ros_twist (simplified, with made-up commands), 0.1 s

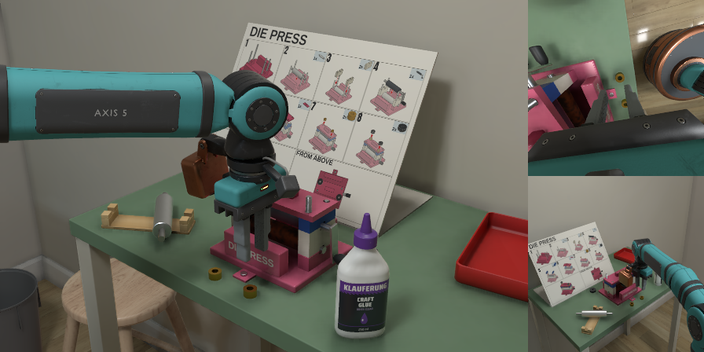R 486 -382 80, 0 0 -100, -97 26 0, 30. Camera -274 -767 578, 82 40 -41, 43 -90 -1

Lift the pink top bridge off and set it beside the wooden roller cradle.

twist: {linear: {x: 0.104, y: 0.005, z: 0.199}, angular: {x: 0.00, y: 0.00, z: 0.00}}
gripper: {position: 0.030}
